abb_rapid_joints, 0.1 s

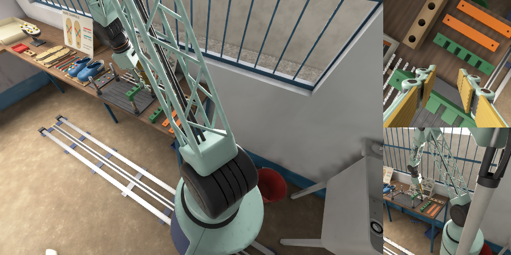R joints 26 39 111 -25 35 -27, 629 -377 218, -15 -20 -97, -39 91 -13, 43. Torso joints 244. Base. Camera 17 147 843, 29 -50 -81, -86 -50 0
MoveAbsJ [25.6,38.9,110.9,-24.7,35.4,-27.1], vmax, fine, tool0;
g_MoveTo 43.3;
Set_torso [243.8];
Set_base [0.0,0.0,0.0];

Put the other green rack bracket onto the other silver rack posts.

MoveAbsJ [28.4,40.1,109.2,-15.3,37.9,-20.1], vmax, fine, tool0;
